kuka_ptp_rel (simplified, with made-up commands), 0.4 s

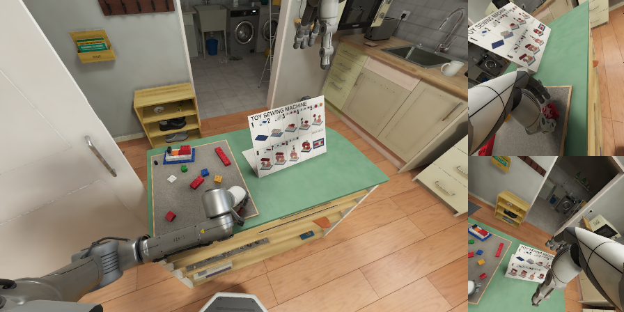R joints 89 59 -39 100 -103 100 -133, 585 -145 590, 0 0 -100, 99 16 0, 104, tips 9 -10 133, 25 112 135, 6 113 135, -11 113 131. L joints 21 24 -63 113 4 -72 45, 480 -1 41, 0 0 -100, -86 50 0, 45, tips 14 -20 134, 26 -82 135, 6 -81 135, -11 -43 71. Torso joints 889. Base. Camera 135 2 736, 67 3 -74, 4 -100 0

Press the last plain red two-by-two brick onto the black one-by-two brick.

L: PTP_REL {A1 -0.31, A2 -0.07, A3 -0.09, A4 -0.90, A5 -0.32, A6 0.98, A7 -0.06}
L: GRIP(12.9)
L: SET_thumb({thumb_x 1.6, thumb_y -11.5, thumb_z 0.1})
L: SET_index({index_x 0.0, index_y 12.8, index_z 0.1})
L: SET_middle({middle_x 0.0, middle_y 8.1, middle_z 0.1})
